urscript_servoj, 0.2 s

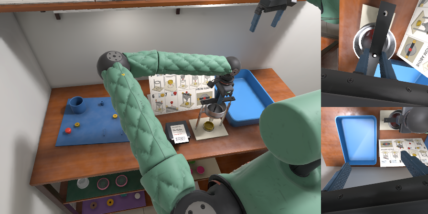R joints 128 65 -93 114 -62 112 -126, 583 -378 599, 0 0 -100, 0 100 0, 110. L joints 101 8 -97 112 97 -81 1, 536 -216 258, 0 0 -100, 98 -22 0, 23. Torso joints 719. Base. Camera 16 380 1004, 59 -30 -75, -41 -91 4
servoj([2.2400, 1.1405, -1.6165, 1.9839, -1.0738, 1.9593, -2.2064]) # right
rq_move(0) # right
servoj([1.7617, 0.1351, -1.6957, 1.9594, 1.6991, -1.4060, 0.0118]) # left
rq_move(201) # left
set_torso([0.719])
set_base([0.000, 0.000, 0.0000])

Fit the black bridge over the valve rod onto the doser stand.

servoj([1.7564, 0.1339, -1.7004, 1.9591, 1.6921, -1.4028, 0.0130]) # left
rq_move(254) # left
